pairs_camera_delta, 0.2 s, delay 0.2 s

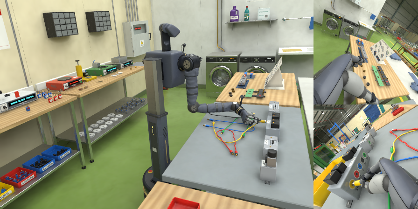R 707 111 1723, 84 39 -38, -50 32 -80, 0, tips 13 40 125, 22 43 123, 6 53 127, -9 40 63, -21 40 57. L 391 -405 2267, 87 46 -17, -36 35 -87, 96, tips 15 12 123, 21 -106 124, 4 -106 125, -13 -107 122, -28 -104 102. Base. Camera 778, -8 -94 -33

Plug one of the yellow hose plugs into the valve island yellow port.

R: position x=+17 y=-1 z=-6 rotation rx=-0.1 ry=-0.2 rz=-0.3 thumb thumb_x=+13 thumb_y=+58 thumb_z=-47 index index_x=-7 index_y=-21 index_z=-15 middle middle_x=-5 middle_y=-34 middle_z=-25 ring ring_x=+0 ring_y=+0 ring_z=-4 little little_x=+1 little_y=+1 little_z=-3 | L: position x=-3 y=-1 z=+1 rotation rx=+0.0 ry=+0.0 rz=-0.1
